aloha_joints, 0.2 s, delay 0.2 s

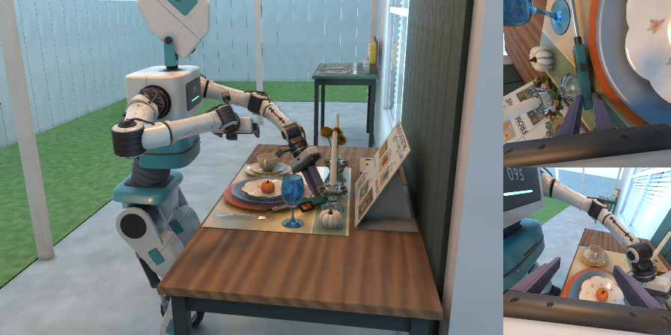R joints 51 81 -52 130 -40 51 -63, 324 -106 261, 0 91 -42, 100 1 0, 118. L joints 74 10 -93 71 62 -43 114, 609 -94 34, 43 -45 -78, -54 57 -62, 23. Torso joints 329. Base. Camera 611 -1765 679, -14 94 -31, 99 14 -3
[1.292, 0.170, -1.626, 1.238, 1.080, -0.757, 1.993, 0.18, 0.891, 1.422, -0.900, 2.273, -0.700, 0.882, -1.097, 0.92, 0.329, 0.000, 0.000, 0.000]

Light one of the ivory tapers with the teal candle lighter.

[1.305, 0.182, -1.631, 1.263, 1.086, -0.771, 2.004, 0.00, 0.890, 1.422, -0.901, 2.273, -0.699, 0.883, -1.099, 0.92, 0.330, 0.000, 0.000, 0.000]
